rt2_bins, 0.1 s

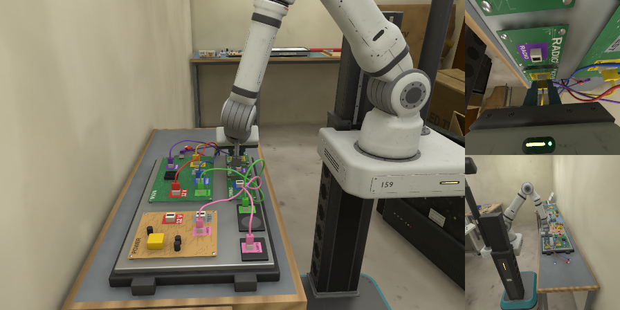R -38 -396 72, -69 2 -72, -1 -100 -2, 19. Base. Camera 873 -448 468, -91 4 -41, 5 100 -1

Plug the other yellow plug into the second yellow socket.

0 128 128 128 128 128 128 176 128 128 128
